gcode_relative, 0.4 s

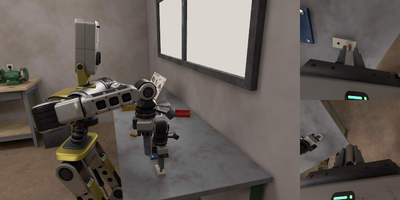R 410 -383 288, 0 0 -100, 0 -100 0, 24. L 434 -149 55, -1 0 -100, 29 -96 0, 22. Base. Camera 504 -1006 662, -12 95 -30, 99 11 -5

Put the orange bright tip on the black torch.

T1 G91 G1 X0.0 Y0.0 Z0.0 A0.0 B0.0 C0.0 S0.1
T2 G91 G1 X-0.3 Y0.2 Z-20.9 A0.1 B-0.3 C-1.3 S22.0
